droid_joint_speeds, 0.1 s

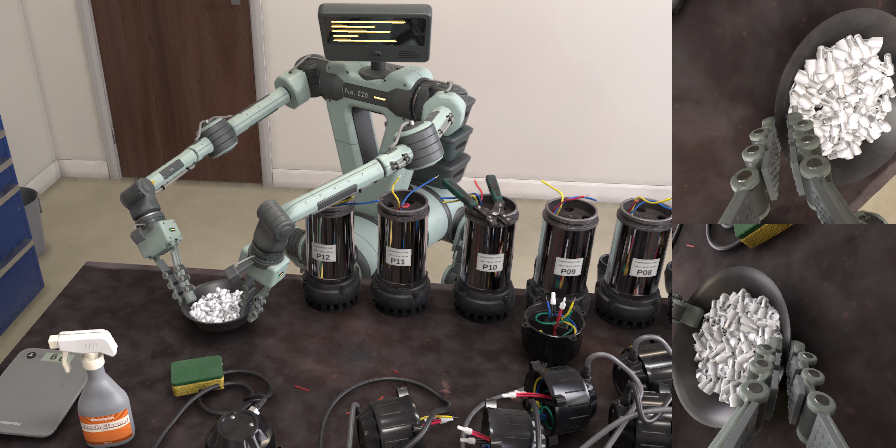R joints 74 9 -59 34 -84 70 -6, 776 19 55, 14 68 -72, 39 -71 -59, 6. L joints 98 24 -117 48 -50 70 22, 734 167 59, 4 -33 -94, 13 -93 33, 8. Torso joints 275. Camera 1525 1050 903, -68 -56 -48, -63 78 -2

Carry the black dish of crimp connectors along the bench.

[-0.05, -0.02, 0.00, -0.05, 0.00, -0.04, -0.07, 1.00, -0.05, 0.00, 0.00, 0.00, -0.01, -0.04, -0.01, 0.95, 0.000]
